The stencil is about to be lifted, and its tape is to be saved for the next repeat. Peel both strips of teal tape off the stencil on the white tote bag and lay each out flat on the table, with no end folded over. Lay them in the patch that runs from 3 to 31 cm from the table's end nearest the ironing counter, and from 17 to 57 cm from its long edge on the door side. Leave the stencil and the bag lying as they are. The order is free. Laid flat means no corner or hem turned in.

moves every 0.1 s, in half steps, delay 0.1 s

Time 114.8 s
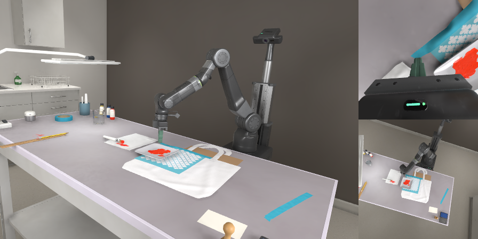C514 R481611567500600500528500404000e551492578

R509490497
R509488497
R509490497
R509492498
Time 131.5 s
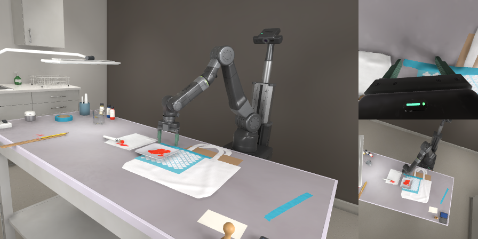C514 R492614566500600500592500462090e556490578

R509500498
R509500498
hold
hold
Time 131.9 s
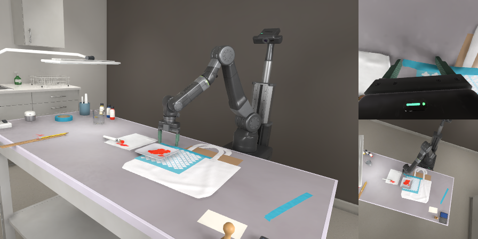C514 R492614566500600500592500462090e557489578

hold
R504500499498500499500
hold
hold
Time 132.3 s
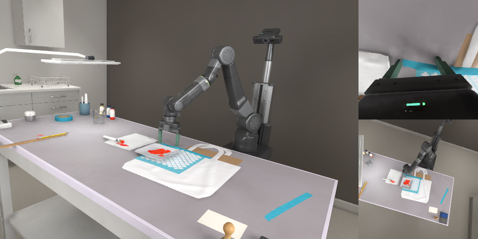C514 R492614566500600500592500462090e557489578

R506500500
R509500498
R509500498
R509500498
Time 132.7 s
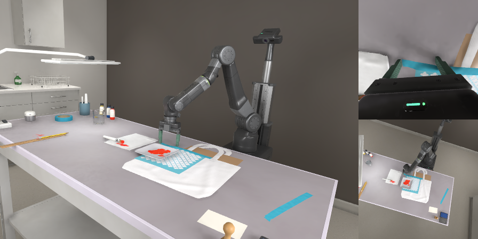C514 R493614565500600500592500462090e557489578

hold
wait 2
R506500500
R509500498
R509500498
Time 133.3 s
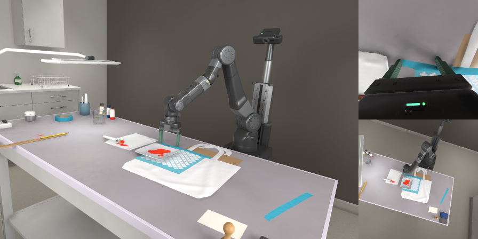C514 R494614565500600500592500462090e557489578

R509500498
hold
R506500500
hold
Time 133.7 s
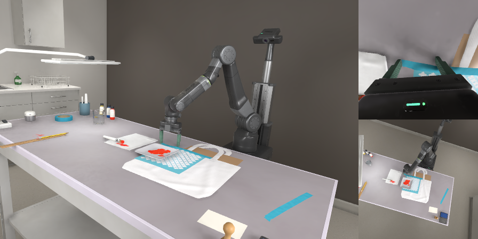C514 R494614565500600500592500462090e558489577

hold
R506498500
R506496500
R506494502
R504494501
R504494501
